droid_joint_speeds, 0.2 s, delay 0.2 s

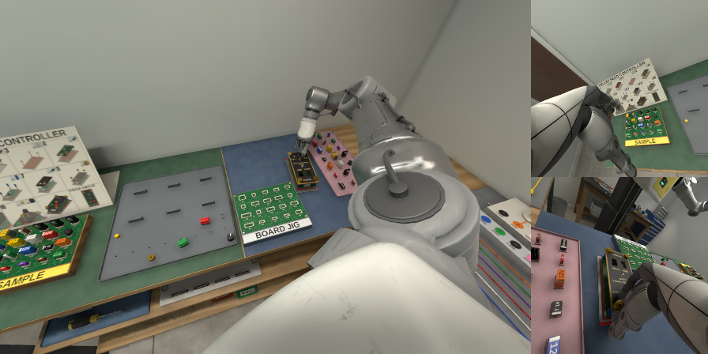R joints 61 68 -117 32 -20 94 20, 520 -613 58, 0 0 -100, -45 89 0, 14, tips 16 29 122, 18 72 123, 7 47 80, -11 43 71. L joints 51 73 -16 127 73 -99 54, 580 345 417, 0 0 -100, -100 0 0, 104, tips 9 10 133, 25 -112 135, 6 -113 135, -11 -113 131. Torso joints 828. Base. Head -39 48. Camera 118 -50 644, 51 -42 -75, -63 -77 0

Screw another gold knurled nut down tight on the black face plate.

[0.00, -0.01, 0.00, -0.01, -0.01, 0.01, -0.01, 0.86, 0.000, 0.000, 0.000, 0.000, 0.000, 0.000, 0.000, 0.000, 0.000, 0.000, 0.000, 0.000, 0.00, -0.01, -0.01, -0.01, -0.01, 0.00, -0.01, 0.00, 0.000, 0.000, 0.000, 0.000, 0.000, 0.000, 0.000, 0.000, 0.000, 0.000, 0.000, 0.000, 0.000, 0.000, 0.000, 0.00, 0.00, 0.00]
